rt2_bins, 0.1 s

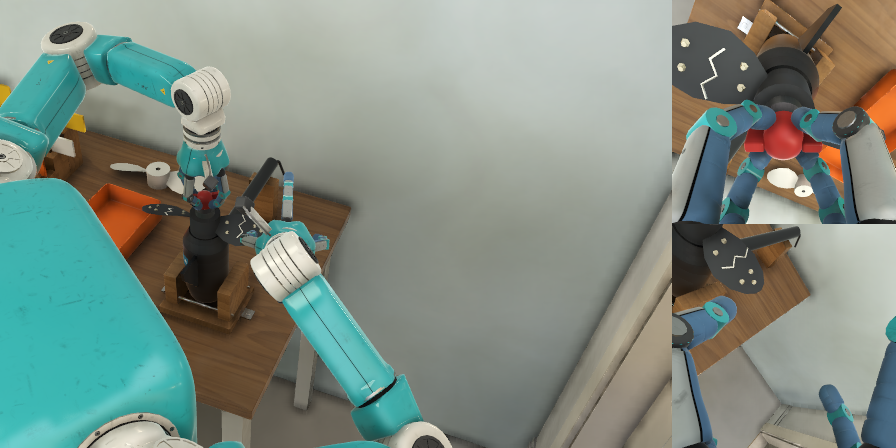R 395 49 1105, 46 69 -56, 83 -56 0, 86, tips 0 -50 123, 96 0 109, 0 49 123, -96 0 109. L 355 245 1055, 0 1 -100, -90 -43 -1, 22, tips 0 16 123, 17 0 123, 0 -19 123, -18 0 123. Base. Camera -68 -611 1877, 48 56 -67, 81 -57 10

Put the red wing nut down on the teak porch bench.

0 128 128 128 128 128 128 82 128 128 128 128 128 128 128 128 128 128 128 128 128 128 130 128 128 142 243 128 128 128 127 128 127 128 128 128 128 128 128 128 128 128
